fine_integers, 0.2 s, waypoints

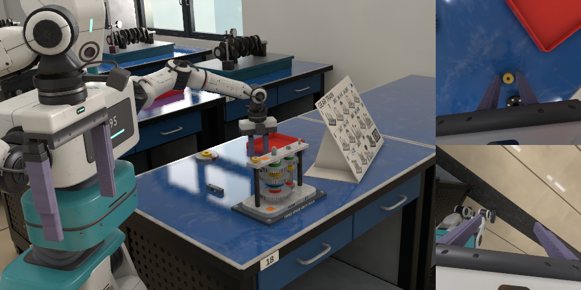R 333 -385 398, 0 0 -100, 0 -100 0, 128. L 276 729 17, 0 0 -100, 86 51 0, 37. Base. Camera 769 -944 731, -34 88 -34, 94 34 -6
33259,-38451,39751,-31412,24,-4,12800,27592,72899,1696,15618,27248,-54,3655,0,0,0

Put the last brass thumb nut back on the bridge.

33262,-38448,39751,-31415,23,-3,12800,27584,72897,1579,15640,27241,-47,1355,-15,0,0
